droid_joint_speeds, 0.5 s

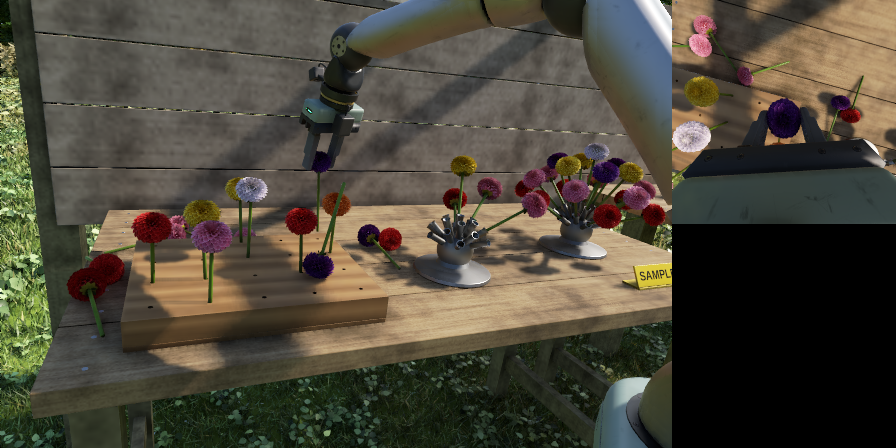R joints 27 35 18 73 -15 55 11, 685 -187 198, 30 -11 -95, -32 -95 1, 44. Torso joints 422. Base. Camera 205 537 349, 49 -82 -30, -84 -53 8

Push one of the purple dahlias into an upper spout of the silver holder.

[0.02, -0.02, 0.00, 0.02, 0.01, 0.00, -0.02, 0.64, 0.000, 0.000, 0.000, 0.000]
